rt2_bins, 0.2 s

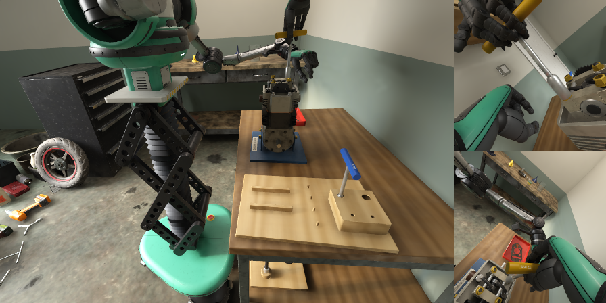R 448 130 1179, -2 4 -100, 2 100 4, 0, tips 15 38 123, 21 48 120, 6 55 120, -11 53 115, -33 115 94. L 537 157 1043, 30 -50 -81, -37 72 -59, 7, tips 15 -32 124, 15 -62 125, 6 -44 74, -10 -40 66, -22 -39 60. Base. Camera 313 -736 1242, -11 85 -51, 99 9 -6

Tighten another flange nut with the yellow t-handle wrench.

0 128 131 127 126 129 107 255 128 128 128 128 128 128 128 128 128 128 128 128 128 128 128 128 128 128 128 128 128 237 128 128 128 128 128 128 128 128 128 128 128 128 128 128 128 128 128 128
